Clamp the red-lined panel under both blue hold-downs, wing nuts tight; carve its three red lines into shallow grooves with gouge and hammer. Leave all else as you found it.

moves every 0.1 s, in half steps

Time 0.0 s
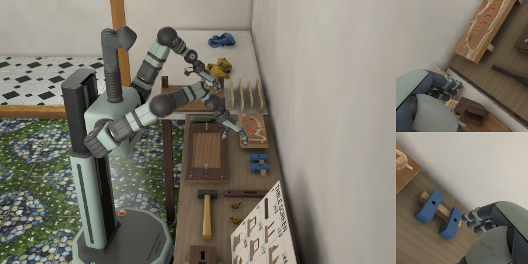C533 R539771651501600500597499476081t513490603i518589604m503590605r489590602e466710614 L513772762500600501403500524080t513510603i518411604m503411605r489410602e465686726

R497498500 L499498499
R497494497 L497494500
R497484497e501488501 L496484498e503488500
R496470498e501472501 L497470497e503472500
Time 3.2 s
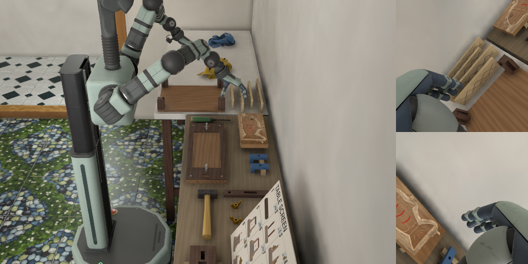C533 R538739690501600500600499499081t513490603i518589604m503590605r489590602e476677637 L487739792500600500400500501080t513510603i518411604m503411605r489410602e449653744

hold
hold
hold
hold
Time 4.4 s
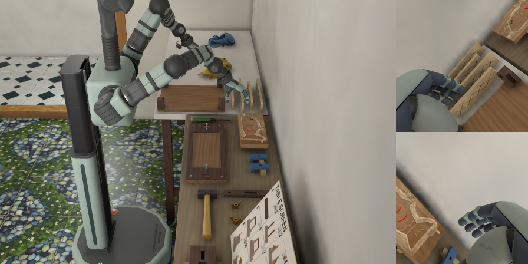C533 R543745686500600501600500498065t513500604i518577605m503579605r490579602e478680635 L501746784500600498400500499065t513499604i518423605m503421605r490421602e456656742

R529544472t500511500i500490500m500489500r500490500 L582538448497496500500t500489500i500510500m500511500r500511500
R529548472504504499500t500504500i500499500m500499500r500494500 L585538448496496498500t500496500i500502500m500501500r500506500
R530548473506504498500t500514500i500493500m500497500r500494500 L584538450496498498500t500485500i500507500m500504500r500505500
R533548474507504499500t500502500i500498500m500497500r500499500 L584540450496498498500t500498500i500502500r500502500
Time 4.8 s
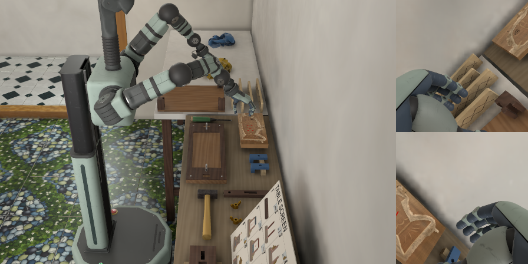C533 R550755681501600505600500494046t513512605i518570606m503572605r490570602e482686631 L521755773500600495400500498045t513488605i518431606m503428605r490430602e466663736

R531550472506504500500t500502500i500496500m500495500r500498500 L582540451496496498500t500498500i500503500m500505500r500502500
R531550472506504500500t500506499i500496500 L584540450496496498500t500492499i500506500m500504500e547548477
R531550472t501518497i500490499m500496499 L584538450497498500500t500501500i500501500m500502500e545552479
R528552475504502499500t500498500i500500499m500499500r500499500 L584538450497498500500e542554484
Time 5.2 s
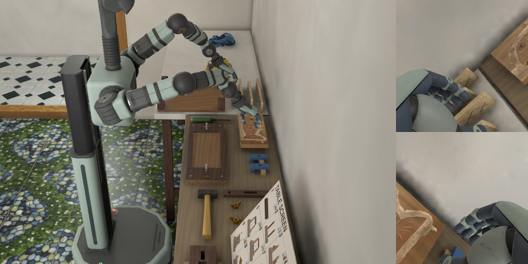C533 R558767676500600509600500492030t513522603i518562605m503567605r490569602e485694629 L540764763500600492400499496039t513485604i518434606m504433605r490431602e476672732

R525552477504502499500i500503500 L584540450496496498500
R520550480 L579546454
R515546484 L573552456499498499500
R511540488i500501500 L562554464
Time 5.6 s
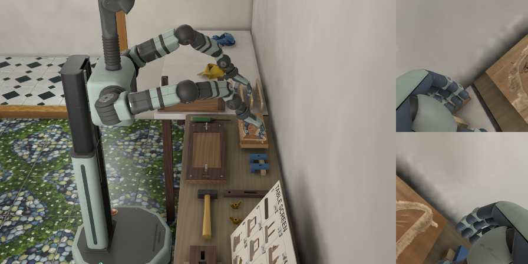C533 R562778672501599510600500491043t513511604i518567605m503568605r490568602e488702628 L557775753500599490400500494044t513489605i518433606m504433605r490431602e483685730

R508534491 L548550470
R505526493 L535538479
R502518496 L524526484
L510514491
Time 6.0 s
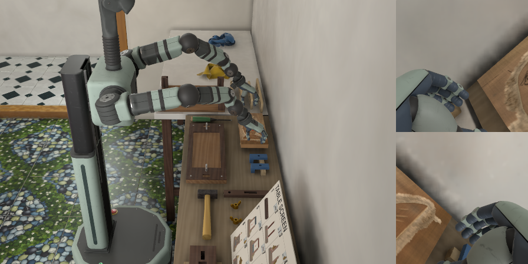C533 R564783671501599510600500491044t513511604i518568605m503568605r490568602e488707629 L565783749500599490400500494044t513489605i518433606m504433605r490431602e488695730

R497500497
hold
L497496497500500500500
hold
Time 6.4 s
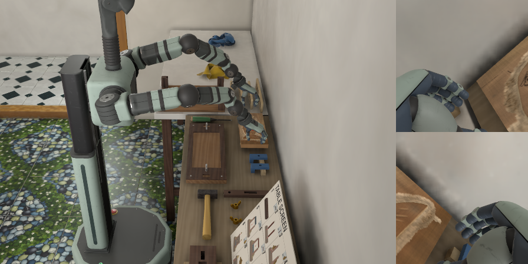C533 R564783671501599510600500491044t513511604i518568605m503568605r490568602e488707629 L565783748501599490400500493044t513489605i518433606m504433605r490431602e488696730

hold
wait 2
R495498497 L496496498
R495496497 L495496497
R495496497
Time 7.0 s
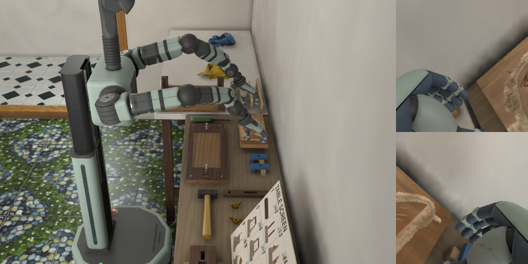C533 R564783671501599510600500491044t513511604i518568605m503568605r490568602e488707628 L565783748501599490400500494044t513489605i518433606m504433605r490431602e488695730

hold
hold
hold
R497514497500502500500 L500514497
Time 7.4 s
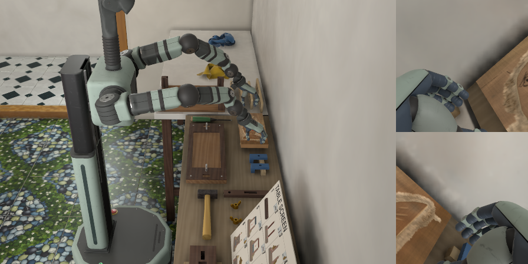C533 R564783671501599511600500491044t513511604i518568605m503568605r490568602e488707628 L565783748501599490400500494044t513489605i518433606m504433605r490431602e488695730

R499530496 L502532496
R499540496 L502544496
R500538497 L502542493
R498526504 L498528489
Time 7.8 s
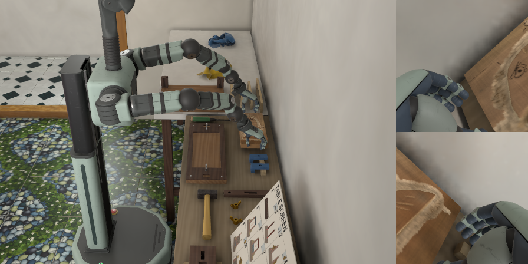C533 R564792670501599510600500490044t513511604i518568605m503568605r490568602e489712630 L566792747500599490400500494044t513489605i518433606m504433605r490431602e489702731

R497512511 L497514484
R495502515 L495504483
R496498517 L497500481
R498498518 L497498479
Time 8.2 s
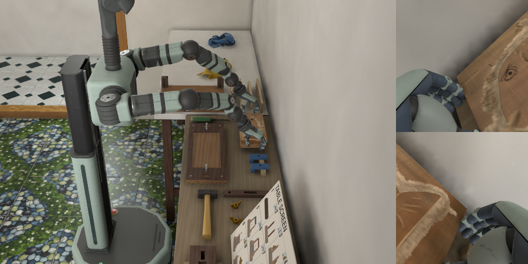C533 R564792673501600510599500490044t510511604i516568605m503568605r490568602e489714633 L566793745501600491400500493043t510489604i516432605m504433605r490431602e490703729

R496498520 L497498476
R495498518t504500500 L498498477497502500500t504501500
Rt506499500 Lt505501500
Rt507499501i504499501 Lt506501500
Rt508499501 Lt507501500
R493496517t509499501i504499500 L497496479t508501501i504501500
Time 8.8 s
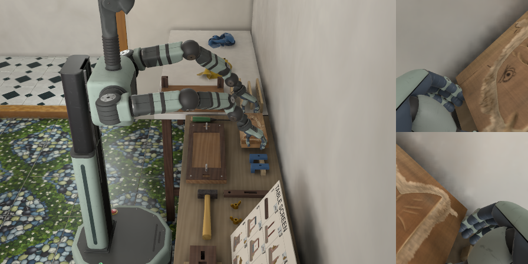C533 R565792673501600509599500489044t508512604i515568605m503568605r490568602e488714634 L566793745501600491400500492043t509488604i515432605m503433605r490431602e490702728

R493480517t510499501 L497480479t509502501
R491458514t510499500i504498500 L497458476
R480434507t511499500e498458477 L486434469t510502500i504501500
R462428496t511499500i504498500e498448459 L467426460i505501500
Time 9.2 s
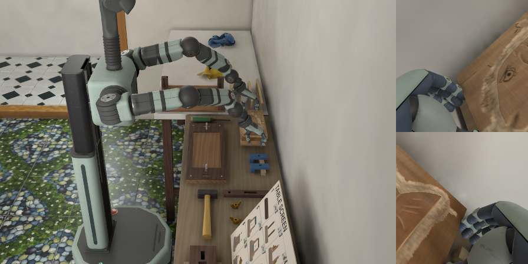C533 R564786672501600509599500489044t509512604i516568605m503568605r490568602e488709631 L565787744500600491400500492044t509489604i516432605m503433605r490431602e488696727

R436448479t512499500i504498500e497448436 L440446441t511502500
R416474465t512499500i504498500 L418474426i505502500
R405490459t512499500i504498500 L408490421t511502500i505502500
R403492460 L408496421i505502500e465450461
